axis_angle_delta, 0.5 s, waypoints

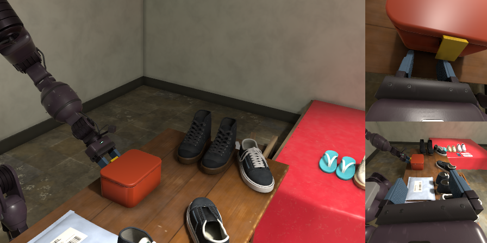R 559 -123 853, 5 99 -15, 98 -1 22, 94. L 385 484 519, 79 1 -62, 0 -100 -1, 52. Camera 1131 -380 1262, -42 79 -44, 87 49 5

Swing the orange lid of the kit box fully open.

right position: 0.0 0.0 0.0
left position: -0.5 0.1 5.6; rotation: 0.34 -0.89 0.30 0.3
